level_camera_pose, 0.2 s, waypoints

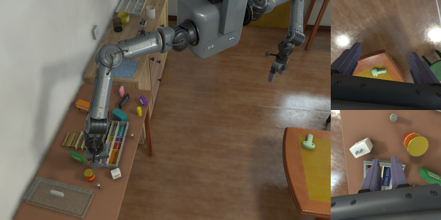R -328 1204 748, 0 100 0, -98 0 -19, 22. L 658 1228 1380, 0 100 0, 76 0 64, 94. Base. Camera 1974, -2 74 67, 100 2 0
R418801437500600500402500481022 L665807595500600500576500564094 B500500500

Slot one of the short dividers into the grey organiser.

L664807595 B501500460
